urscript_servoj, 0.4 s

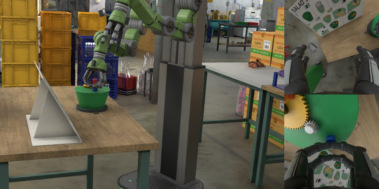R joints -24 0 34 75 146 108 56, 548 15 124, 31 15 -94, -41 91 1, 0, tips 18 -7 129, 18 5 129, -18 6 131, -18 -6 131. L joints 5 12 78 39 53 -139 87, 630 247 371, 34 3 -94, -72 -63 -28, 126, tips 18 74 147, 18 -74 147, -18 -74 147, -18 74 147. Torso joints 792. Base. Camera 1699 1610 572, -66 -71 -23, -74 67 5
servoj([-0.4239, 0.0021, 0.5980, 1.3136, 2.5405, 1.8923, 0.9695]) # right
rq_move(255) # right
set_thumb([0.018, -0.007, 0.129]) # right
set_index([0.018, 0.005, 0.129]) # right
set_middle([-0.018, 0.006, 0.131]) # right
set_ring([-0.018, -0.006, 0.131]) # right
servoj([0.0902, 0.2033, 1.3603, 0.6729, 0.9255, -2.4184, 1.5262]) # left
rq_move(0) # left
set_thumb([0.018, 0.074, 0.147]) # left
set_index([0.018, -0.074, 0.147]) # left
set_middle([-0.018, -0.074, 0.147]) # left
set_ring([-0.018, 0.074, 0.147]) # left
set_torso([0.792])
set_base([0.000, 0.000, 0.0000])

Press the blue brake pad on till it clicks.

servoj([-0.4217, 0.0170, 0.5663, 1.2916, 2.5658, 1.8444, 0.9909]) # right
set_thumb([0.018, 0.005, 0.121]) # right
set_index([0.018, -0.015, 0.117]) # right
set_middle([-0.018, -0.015, 0.115]) # right
set_ring([-0.018, 0.015, 0.115]) # right
servoj([0.0900, 0.2162, 1.3488, 0.6670, 0.9217, -2.4135, 1.5228]) # left
set_base([0.000, 0.000, 0.0002])
